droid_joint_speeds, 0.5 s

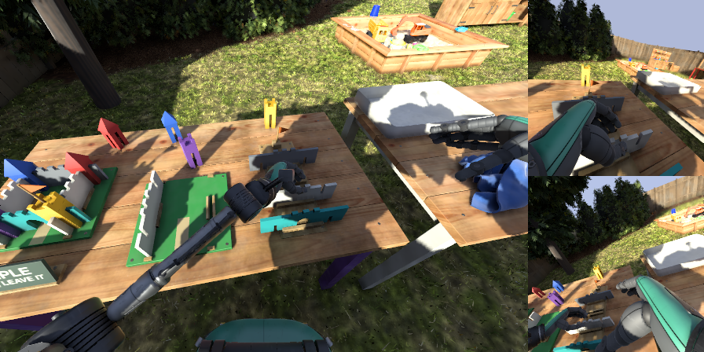R joints -36 57 56 123 109 -55 28, 416 -337 300, 14 81 -57, 98 -18 -1, 96, tips 15 -12 123, 21 106 124, 4 106 125, -13 107 122, -28 104 102. L joints 24 17 -46 107 7 -43 76, 495 -106 105, 14 -76 -64, -99 -9 -11, 25, tips 16 -27 124, 21 -67 125, 4 -67 125, -12 -68 122, -28 -70 110. Torso joints 224. Base. Head 0 41. Camera 147 0 550, 64 0 -77, 0 -100 0

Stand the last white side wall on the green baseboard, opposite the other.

[0.00, 0.00, 0.00, 0.00, 0.00, 0.00, 0.00, 0.00, 0.000, 0.000, 0.000, 0.000, 0.000, 0.000, 0.000, 0.000, 0.000, 0.000, 0.000, 0.000, 0.000, 0.000, 0.000, -0.04, 0.01, -0.05, -0.19, -0.08, 0.22, 0.05, 0.74, 0.000, 0.000, 0.000, 0.000, 0.000, 0.000, 0.000, 0.000, 0.000, 0.000, 0.000, 0.000, 0.000, 0.000, 0.000, 0.001, 0.000, 0.000, 0.000, 0.00, 0.00]
